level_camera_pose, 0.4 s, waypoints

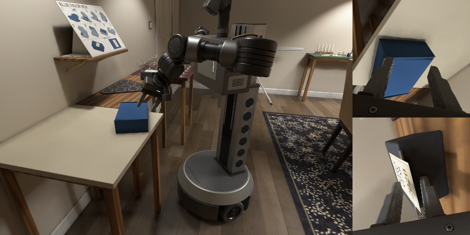R -167 403 1815, -90 37 23, 36 93 -10, 26. L -122 317 780, -50 83 25, -86 -44 -25, 50. Base. Camera 1242, 0 43 90, 100 -1 0
R458601704410537523536593490026 L470579445450583525414456475050 B500500500

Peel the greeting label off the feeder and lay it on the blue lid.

R459601704410538523536593490000
